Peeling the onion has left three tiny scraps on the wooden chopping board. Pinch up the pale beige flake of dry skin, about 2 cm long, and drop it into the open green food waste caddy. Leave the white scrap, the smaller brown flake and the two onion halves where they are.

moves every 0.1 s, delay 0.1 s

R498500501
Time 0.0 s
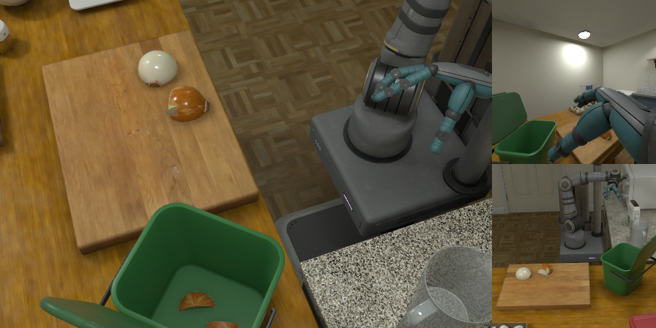C556 R552635365433553447426463557081t513490603i518589604m503590605e581634451

Rm500499500
Ri498500500m500484499
Ri496500500m500463488
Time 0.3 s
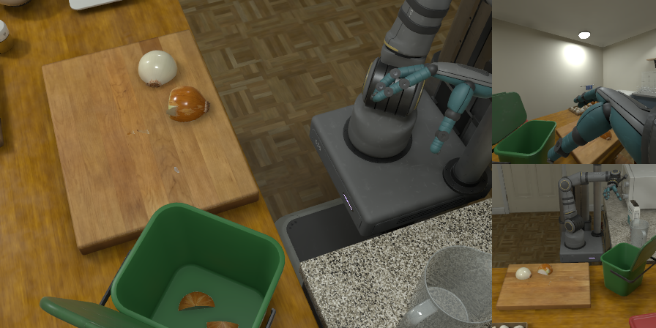C556 R551635365433553448426463557081t513490603i518589604m503589605e581634451

R499499500i496500500m501453468
Ri497500500m502464463
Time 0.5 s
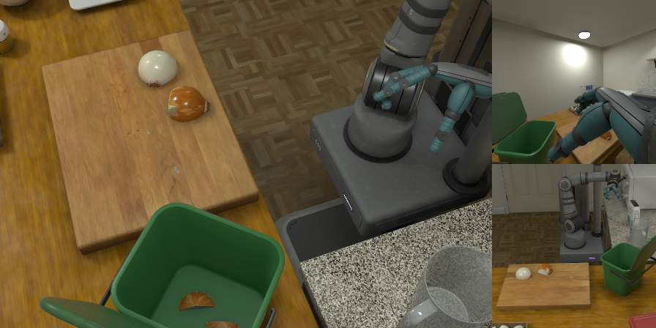C556 R551635365433553448426463557073t513490603i515589604m503562599e581634451

Rm501484473
hold
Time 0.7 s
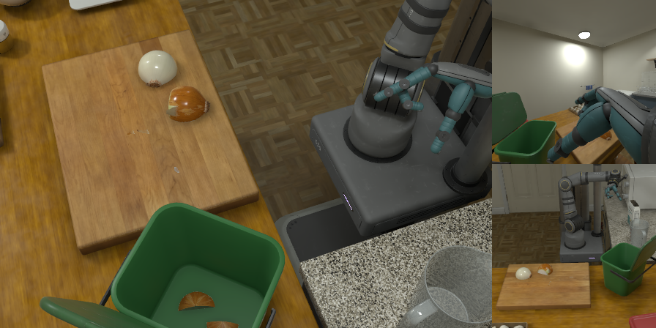C556 R552635365433553447426463557062t513490603i513589604m505539573e581634451

Rm500498494
Rm500499495
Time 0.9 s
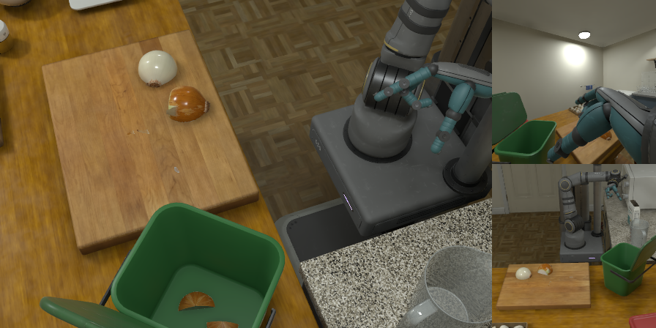C556 R552635365433553448426463557061t513490603i513589604m505537566e581634451

R490502499501499497500t500506501i500495501
R476506496503498493500t500509500i499490498
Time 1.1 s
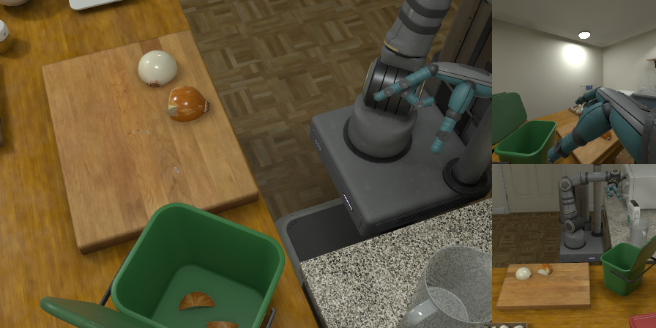C556 R552635365433553447426463557060t513490603i513589604m505536563e581634451

R459510495506496488500t500512495i500488494
R444514496508495484500t500513488i500487487
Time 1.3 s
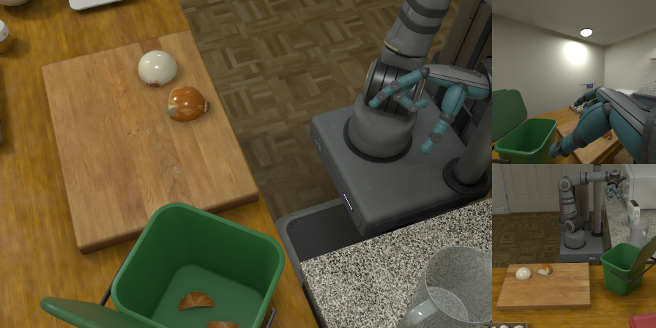C556 R548636364436557448424465555049t513497604i513580604m505536562e581634451

R435518499509494481500t500511488i500489489
R430521503510493479500t500511491i500490493
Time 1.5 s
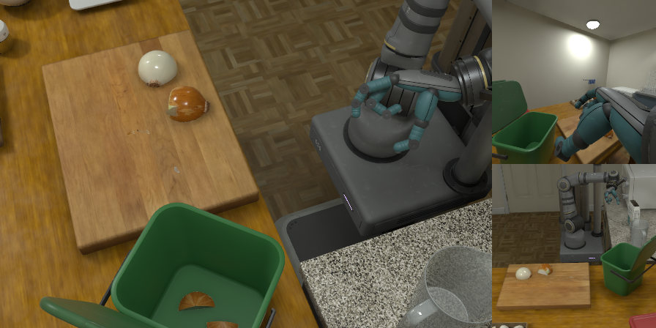C556 R539639363443565449420470551036t513506597i513571596m505536562e580634451

R429523508510493478500t501511496i501490498
R429525512511493478500t501509498i501490499
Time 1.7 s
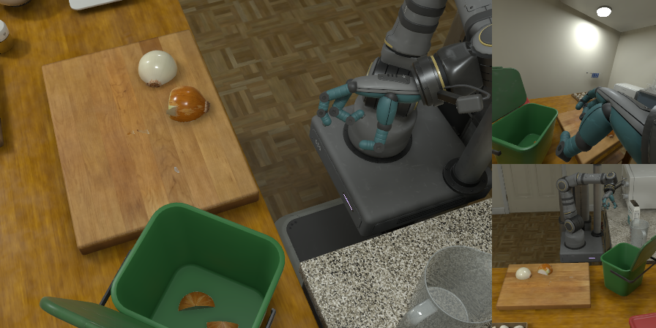C556 R528643363454574452414477546027t513511592i513566592m505536562e579634452

R430526516510493479500t501510499i501489500
R432528520510493479500t501508500i501495500
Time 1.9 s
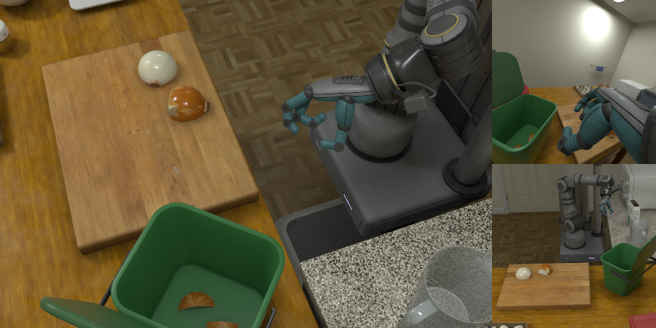C556 R517647365466582455410485542018t514517591i514559592m505536562e578634451

R433528523510493479500i501495500
R435529526510493480500t500504500i500499500
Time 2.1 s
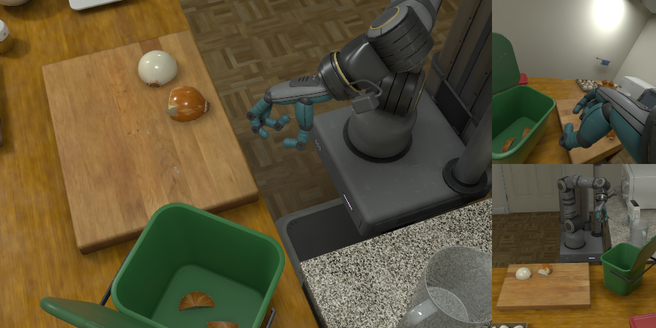C556 R506652368478588459407494537011t514522591i515555592m505536562e576633449

R436530529510493481500t500498499i501493498
R439531531510493482500i500499500
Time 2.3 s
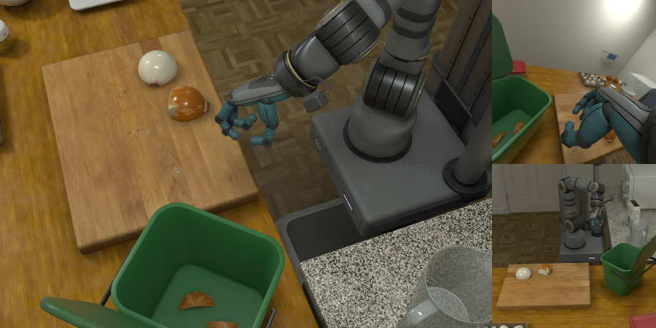C556 R496657372490593464406503534008t514525591i515554592m505536562e573632445

R441532533509493484500t500501500
R443533535507492486500t501507498i501495498m500501499
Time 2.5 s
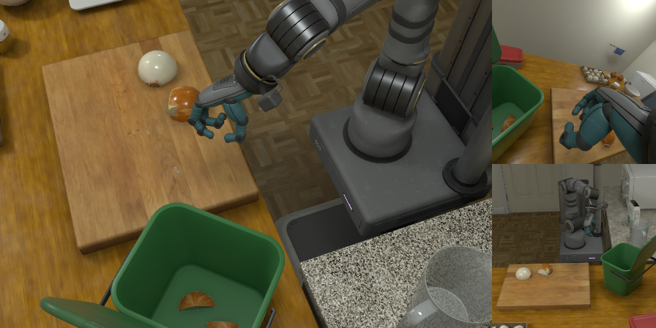C556 R486663377501595469405511530009t514522590i515552591m505536562e569632440

R445534538505491490500t500501500i500501500m500501501
R448535540503490495500t500501499i500498499m500500501
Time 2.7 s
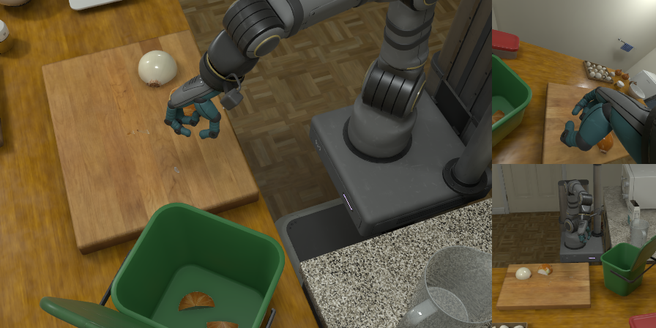C556 R477668383510596473405518527004t515526590i516550591m505536561e564632434

R451535543501490499500t500499501i499503501
R453536544500489503500
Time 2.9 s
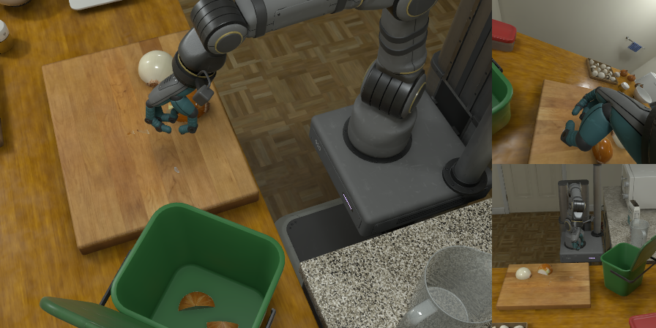C556 R469674389515596476404520522006t515526590i515551591m505536562e560632429

R456537546498489506500
R459539548497489508500
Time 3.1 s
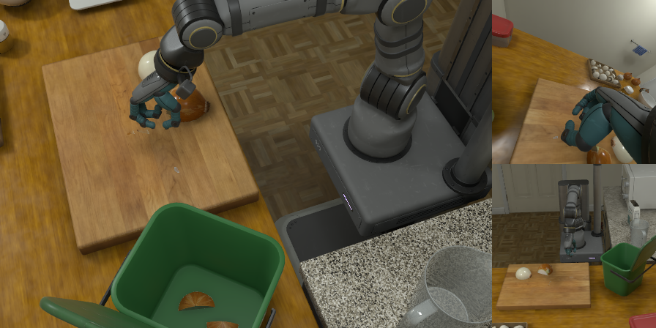C556 R461680396515596476403519516006t515526590i515552591m505536563e556633427

R464540550496489509500
R469542552496488509500
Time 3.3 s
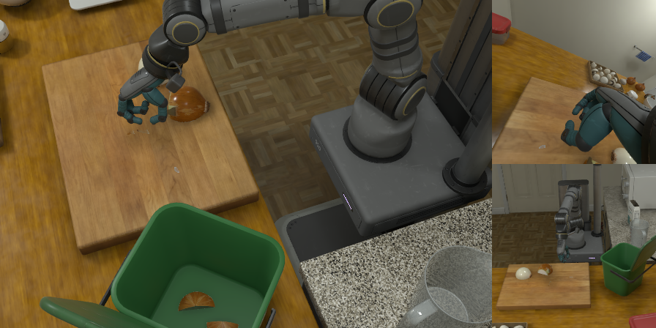C556 R454686404513596475402515509006t515526590i515553591m505536563e553634426

R476543552496488509500
R483542550496488509500
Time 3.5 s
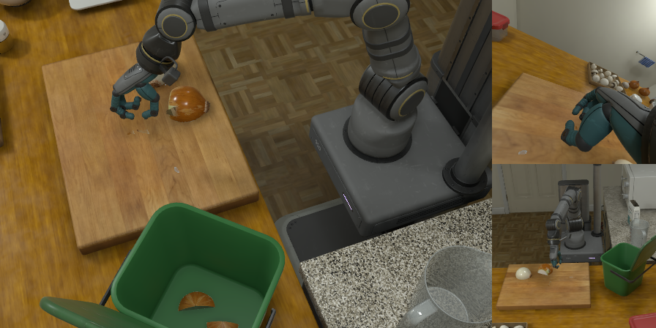C556 R449693412510596474401511502006t515526590i515553591m505536563e549635426

R492537543496490509500
R499531535496492507500e489504510
